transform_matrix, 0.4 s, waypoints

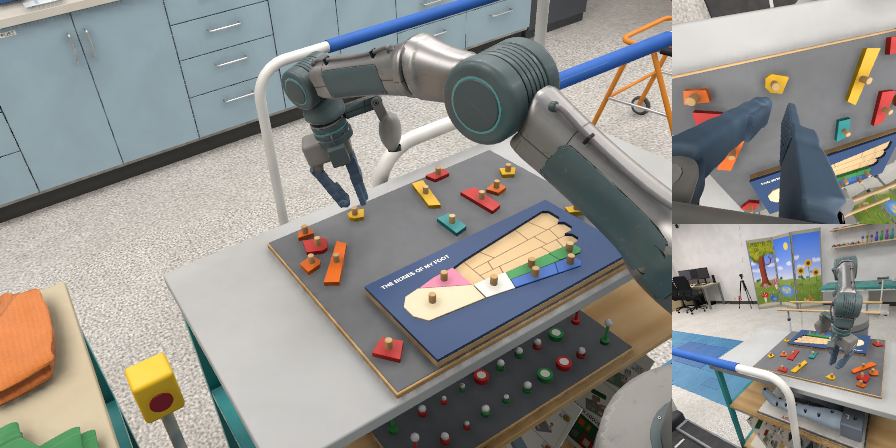R 709 98 876, -12 -21 -97, -45 -86 24, 17. Base. Camera -133 571 1508, 73 -36 -58, -51 -85 -11
matrix: 0.883 -0.454 -0.116 0.709 -0.469 -0.859 -0.206 0.098 -0.006 0.237 -0.972 0.876; gripper: 0.017
base: 0.000 0.000 0.000

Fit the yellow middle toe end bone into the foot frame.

matrix: 0.891 -0.444 -0.099 0.728 -0.455 -0.865 -0.212 0.095 0.009 0.234 -0.972 0.842
